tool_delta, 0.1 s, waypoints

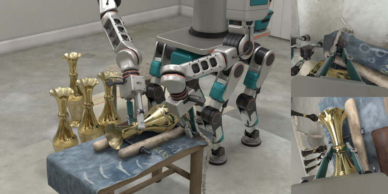R -35 783 1572, 11 77 -63, -51 59 62, 49. L 169 825 1621, 29 92 27, -69 40 -61, 21. Camera 1152, 0 39 92, 100 0 0

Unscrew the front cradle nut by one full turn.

R500500499500499500486 L500500503508501499509
